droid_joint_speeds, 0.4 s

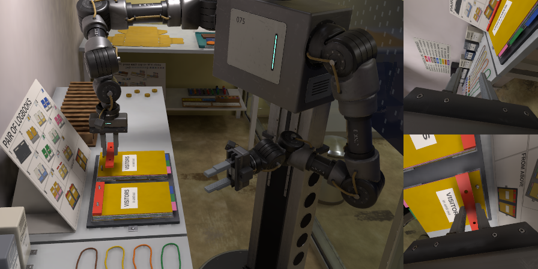R joints 88 35 -110 109 -71 -8 -76, 471 -244 925, 0 0 -100, 86 -51 0, 23. L joints -12 17 -70 128 69 -7 -109, 366 113 969, 99 -6 -10, -10 1 -100, 40. Torso joints 826. Base. Camera 1024 861 1616, -57 -68 -46, -78 62 5

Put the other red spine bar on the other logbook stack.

[0.00, 0.01, 0.00, -0.06, 0.01, 0.02, -0.06, 0.89, 0.00, 0.00, 0.00, 0.00, 0.00, 0.00, 0.00, 0.64, 0.000, 0.000, 0.000, 0.000]
